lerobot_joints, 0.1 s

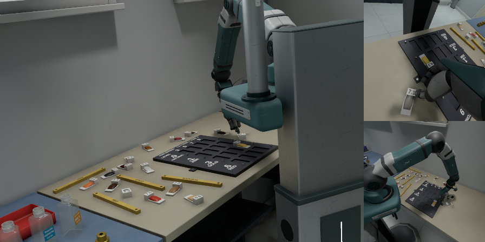R joints 2 61 87 51 -141, 535 -53 58, 17 -38 -91, -76 53 -37, 13, tips 15 27 124, 16 67 126, 6 44 74. Torso joints 799. Base. Camera -1019 707 582, 92 -30 -26, -34 -93 -11
{"j1.pos": 2.4, "j2.pos": 60.6, "j3.pos": 87.0, "j4.pos": 51.0, "j5.pos": -141.3, "grip.pos": 13, "thumb_x.pos": 15.2, "thumb_y.pos": 27.3, "thumb_z.pos": 124.3, "index_x.pos": 15.5, "index_y.pos": 66.8, "index_z.pos": 125.8, "middle_x.pos": 5.9, "middle_y.pos": 43.6, "middle_z.pos": 74.4, "t1.pos": 798.8, "forward.pos": 0.0, "left.pos": 0.0, "turn_left.pos": 0.0}

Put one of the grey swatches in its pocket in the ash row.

{"j1.pos": 4.0, "j2.pos": 66.6, "j3.pos": 75.8, "j4.pos": 64.5, "j5.pos": -156.2, "grip.pos": 13, "thumb_x.pos": 15.0, "thumb_y.pos": 27.4, "thumb_z.pos": 124.3, "index_x.pos": 14.9, "index_y.pos": 66.2, "index_z.pos": 125.7, "middle_x.pos": 6.2, "middle_y.pos": 43.3, "middle_z.pos": 74.1, "t1.pos": 798.9, "forward.pos": 0.0, "left.pos": 0.0, "turn_left.pos": 0.0}
